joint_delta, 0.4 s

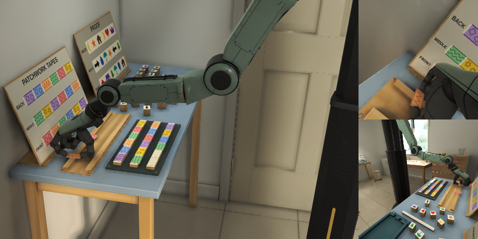R joints -17 20 62 1 -44 -2, 680 209 806, 1 0 -100, 95 32 1, 26, tips 22 25 128, 22 88 130, 8 52 89, -13 48 80. Torso joints 772. Base. Camera -183 1212 1565, 40 -81 -43, -89 -45 3

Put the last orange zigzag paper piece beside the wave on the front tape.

R500500501500498500494t500501500i500496500m500500500r500500500 B500500500
